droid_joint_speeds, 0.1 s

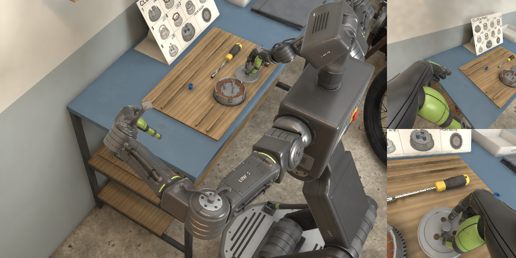R joints 49 79 -91 117 5 -48 135, 423 -371 34, 30 30 -91, 72 -70 1, 15, tips 15 26 124, 15 67 126, 6 44 74, -10 40 66, -21 39 59. L joints -16 104 19 101 146 -55 -5, 425 305 358, -21 -61 -77, -94 33 -1, 96, tips 15 12 123, 21 -106 124, 4 -106 125, -13 -107 122, -28 -104 102. Torso joints 465. Base. Camera -167 980 1434, 34 -53 -78, -84 -55 1

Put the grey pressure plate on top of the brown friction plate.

[-0.01, -0.02, 0.00, -0.02, -0.01, 0.00, 0.01, 0.90, 0.000, 0.010, 0.000, 0.001, -0.017, 0.000, 0.000, 0.000, 0.000, 0.000, 0.000, 0.000, 0.000, 0.000, 0.000, -0.01, 0.01, 0.00, 0.00, 0.01, 0.00, 0.00, 0.00, 0.000, 0.000, 0.000, 0.000, 0.000, 0.000, 0.000, 0.000, 0.000, 0.000, 0.000, 0.000, 0.000, 0.000, 0.000, 0.000, 0.000, 0.000, 0.00]
